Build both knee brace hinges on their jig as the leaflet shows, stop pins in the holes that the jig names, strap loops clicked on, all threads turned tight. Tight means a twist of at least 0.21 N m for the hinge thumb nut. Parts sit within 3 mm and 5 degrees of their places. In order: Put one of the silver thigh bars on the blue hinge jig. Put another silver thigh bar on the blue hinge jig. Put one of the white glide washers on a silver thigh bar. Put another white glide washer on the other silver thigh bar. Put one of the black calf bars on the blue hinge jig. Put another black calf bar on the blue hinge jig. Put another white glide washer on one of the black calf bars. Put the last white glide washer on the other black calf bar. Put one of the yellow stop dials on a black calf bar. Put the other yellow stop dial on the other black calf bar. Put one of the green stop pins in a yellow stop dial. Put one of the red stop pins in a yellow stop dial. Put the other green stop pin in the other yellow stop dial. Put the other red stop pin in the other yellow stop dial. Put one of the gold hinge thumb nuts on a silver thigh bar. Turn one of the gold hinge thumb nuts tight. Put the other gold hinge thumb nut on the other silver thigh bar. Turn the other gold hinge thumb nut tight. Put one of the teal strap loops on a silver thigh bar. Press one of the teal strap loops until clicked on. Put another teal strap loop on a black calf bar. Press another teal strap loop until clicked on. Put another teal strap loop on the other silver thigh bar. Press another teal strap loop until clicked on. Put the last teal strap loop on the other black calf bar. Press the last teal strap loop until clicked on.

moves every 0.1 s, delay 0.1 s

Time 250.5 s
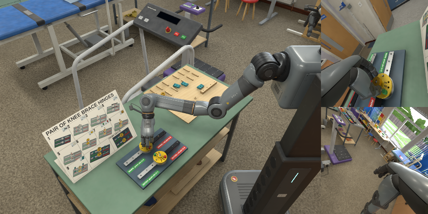C544 R706667575500600500534500594096t517487622i529606623m506607625r482607621e780633518 L481764459500600501499499600026t517475624i525432624m506433624r487460567e571717472

L500501500i500505500m500505500
Lt500499500i500501500m500501500
L500501500t501482495i500506498m500505497r500500498
Lt503467488i499512495m500511494r500500497
L500501500t505460482i499518493m500517492r500500497
L500501500t505462483i498519493m500517492r500500497
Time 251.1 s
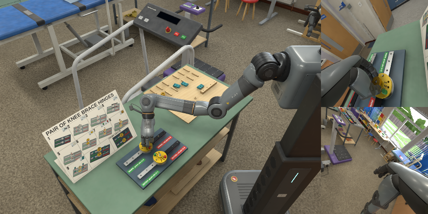C544 R706667575500600500534500594096t517487622i529606623m506607625r482607621e780633518 L481764459500600501499499600020t516472623i525435624m506437624r487460565e571717472

L500501499i498520493r500500497
Lr500500497
Lt506463483r500500497
hold
Lr500499497
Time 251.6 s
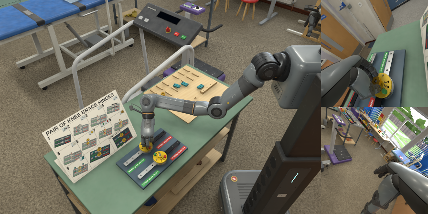C544 R706667575500600500534500594096t517487622i529606623m506607625r482607621e780633518 L481764459500600500499500600019t516471623i525435624m506437624r487459560e571717473

L500502500500502500500
L499503501500512500500
L498503502500523500500t507463483r500499498
L498504502500529500500
L499504502500530499500
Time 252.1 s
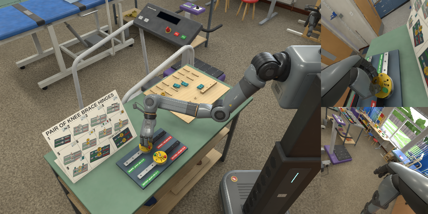C544 R706667575500600500534500594096t517487622i529606623m506607625r482607621e780633518 L481764459500600500522500598019t516471623i525435624m506437624r487458557e574720469

L499504501501530499500
L499504501501530499500
L499503502501530500500e519502472
L499504502501530500500
L499504502501530499500
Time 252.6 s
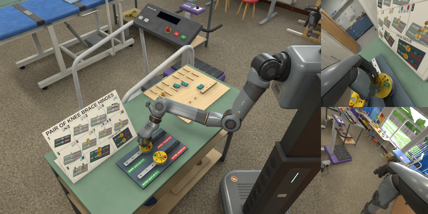C544 R706667575500600500534500594096t517487622i529606623m506607625r482607621e780633519 L481764459500600499570501571019t517471623i525435624m506437624r486458556e585723456

L500503502501528499500
L500503502501518500500
hold
hold
L499503502500509499500
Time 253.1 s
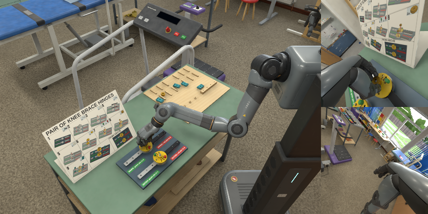C544 R706666575500600500534500594096t517487622i529606623m506607625r482607621e780633519 L481764459499600500589501545019t517471623i525434624m506437624r486458556e591722446

L499503502501517499500
L500503502501519500500
L500503502501519500500
L500503502500519500500
L500503502500519499500
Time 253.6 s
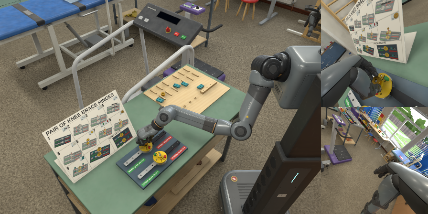C544 R706666575500600500534500594096t517487622i529606623m506607625r482607621e780633518 L481764459499600500598501517019t518471623i525434624m506438624r486458556e592719440

L500503503501519499500
L500503503501519500500
L500503503501519500500
L501503503500519499500
L501503503500519499500
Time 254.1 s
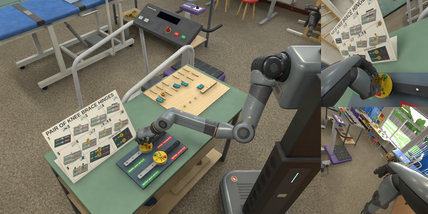C544 R706666575500600500534500594096t517487622i529606623m506607625r482607621e780633518 L481764459499600500599501483019t519471623i525434624m506438624r486458556e592714431

L500503503500519499500
L501503503501519499500t503463484i498522492r500499500
L501503503501520500500
L501503503500520500500
L501503503500519499500
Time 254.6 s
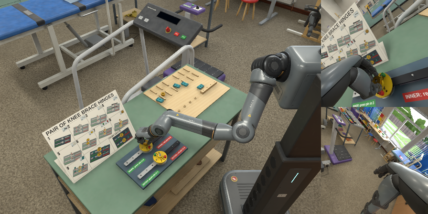C544 R706666575500600500534500594096t517487622i529606623m506607625r482607621e780633519 L481764459499600500587501450018t520471623i525434625m506438624r486457556e587705423

L501503503500514499500t501464484
L502503503500509499500
L502503503500508499500
L502503503500508499500
L502503503500508499500
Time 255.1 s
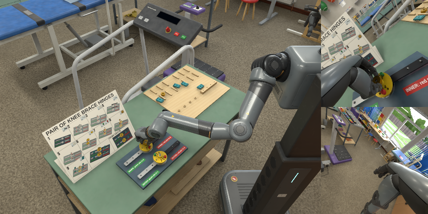C544 R706666575500600500534500594096t517487622i529606623m506607625r482607621e780633518 L480764459499600500575501434018t520471623i525433625m506439624r486457556e583700421

L502503503500507499500t499464484m500515493
L503503503500507499500
L503503503500508499500
L502503503500508499500
L500500500500498500500
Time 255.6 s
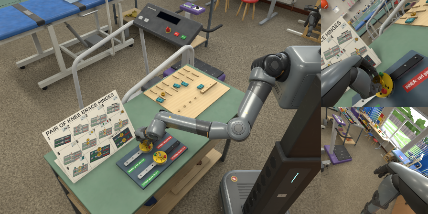C544 R706666575500600500534500594096t517487622i529606623m506607625r482607621e780633518 L480764459499600500567501426018t520471623i525433625m506439624r486457556e581699421

hold
Lt499464484
hold
hold
R499500500 L501502502500506499500
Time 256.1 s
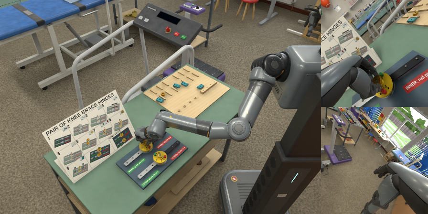C544 R706666575500600500534500594096t517487622i529606623m506607625r482607621e780633518 L480764459499600500570501428018t519471623i525434625m506439624r486457556e581699421

L502503503500511499500
R500500500 L503503504500513499500
L503503503500513499500
L503503503500513499500
L503503502500513499500t499464484
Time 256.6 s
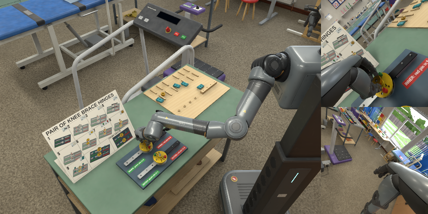C544 R706666575500600500534500594096t517487622i529606623m506607625r482607621e780633519 L480764459499600500556501417018t518471623i525433625m506439624r486457556e578697422

L500500500500498500500
hold
hold
L500500501
hold
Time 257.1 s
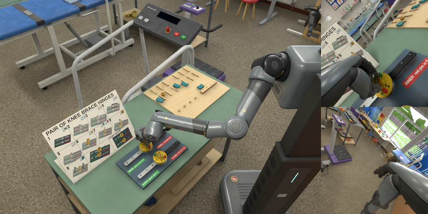C544 R706666575500600500534500594096t517487622i529606623m506607625r482607621e780633518 L480764459498600500556501417018t516471623i525434625m506439624r486457556e578697422

R499500500 L500500500t500472489i499517494m500512494
L500499500500498500500t500490497i500506498m500504498
L500498500500495500500t500501500i500499500m500499500
L500498500500495500500t500501500i500499500m500499500
L500497500500496500500t500501500i500498500m500498500
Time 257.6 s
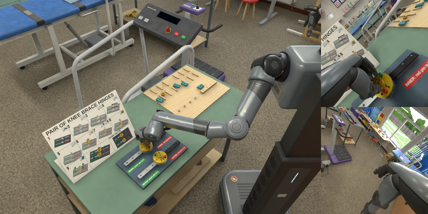C544 R706666575500600500534500594096t517487622i529606623m506607625r482607621e780633519 L480764459499600500560501420022t517473623i525432625m506437624r486457556e579698421

L500497500500496500500t500501500i500498500m500498500
L501497500500497500500t500505500i500495500m500493500r500501502
L501498500t500508500i501493500m500490500r500501505
L500496500t500506500i500496500r500501505
L500489500t500503500i500499500r500501505
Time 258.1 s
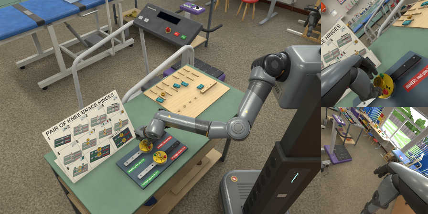C544 R706666575500600500534500594096t517487622i529606623m506607625r482607621e780633519 L480762459499600500564501423036t516480623i526426625m506428624r487458560e580698420

L500483500r500501505
L500487500r500501504
Lt500499500r500501503
hold
hold
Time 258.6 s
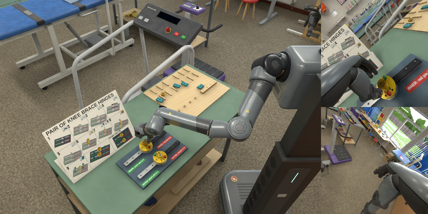C544 R706666575500600500534500594096t517487622i529606623m506607625r482607621e780633519 L480757459499600500564501423038t516481623i526426625m506426624r487460566e580696419

Lt500501501i500499501m500501500
Lt500508502i501491502m500509497
R501500500 Lt500519501i502480501m500522480
Lt501526499i503474499m500527462
L500500501t501524497i502479497m500519458
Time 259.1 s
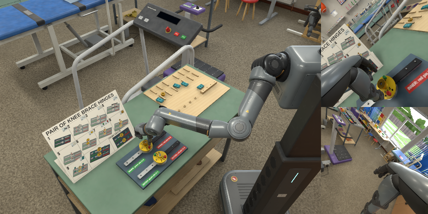C544 R706666575500600500534500594096t517487622i529606623m506607625r482607621e780633519 L480757459499600500564501423050t516494625i527411627m506444611r487460566e580696419

hold
Lt500506498m500501489
Lm500500497
hold
Lm500500499
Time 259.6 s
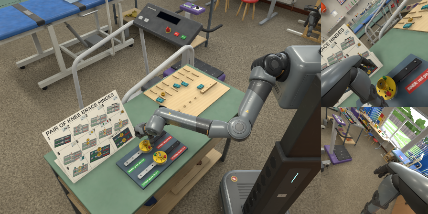C544 R706666575500600500534500594096t517487622i529606623m506607625r482607621e780633519 L480757459499600500564501423071t517513622i529395624m506456576r487460566e580696419

L501500502t500490502i500503501
L503501512500499500500t500485502i499508501
L505503525500498500500t500483501i499511501
L508505538500497500500t500488500i499512500
L511507547500495500500t500489500i499511500
L512508555500494500500t500491500i499512500
